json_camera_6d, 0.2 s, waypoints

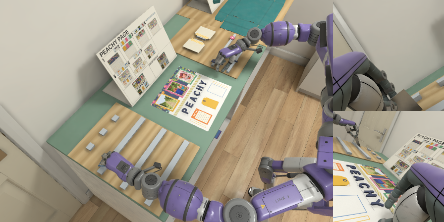R 275 -212 1228, -33 76 55, -88 -4 -48, 10, tips 15 29 124, 16 64 125, 6 43 75, -10 40 66. L -224 189 934, -61 10 79, 60 71 37, 0, tips 15 -39 124, 23 -53 125, 7 -51 125, -10 -40 64. Base. Camera 947, 0 -57 -82
{"right": {"position": [0.275, -0.212, 1.228], "rotation": [0.346, 0.644, -0.682, -0.877, -0.036, -0.479], "gripper": 0.010, "thumb": [0.015, 0.029, 0.124], "index": [0.016, 0.064, 0.125], "middle": [0.006, 0.043, 0.075], "ring": [-0.010, 0.040, 0.066]}, "left": {"position": [-0.224, 0.189, 0.934], "rotation": [0.519, -0.702, 0.488, 0.603, 0.705, 0.373], "gripper": 0.000, "thumb": [0.015, -0.039, 0.124], "index": [0.023, -0.053, 0.125], "middle": [0.007, -0.051, 0.125], "ring": [-0.010, -0.040, 0.064]}, "base": [0.000, 0.000, 0.000]}

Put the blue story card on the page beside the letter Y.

{"right": {"position": [0.275, -0.211, 1.228], "rotation": [0.357, 0.645, -0.676, -0.874, -0.026, -0.486], "gripper": 0.010, "thumb": [0.015, 0.028, 0.125], "index": [0.015, 0.063, 0.125], "middle": [0.006, 0.043, 0.074], "ring": [-0.011, 0.040, 0.066]}, "left": {"position": [-0.225, 0.189, 0.934], "rotation": [0.520, -0.702, 0.487, 0.603, 0.705, 0.373], "gripper": 0.000, "thumb": [0.015, -0.042, 0.123], "index": [0.023, -0.051, 0.124], "middle": [0.007, -0.049, 0.124], "ring": [-0.010, -0.040, 0.062]}, "base": [0.000, 0.000, 0.000]}
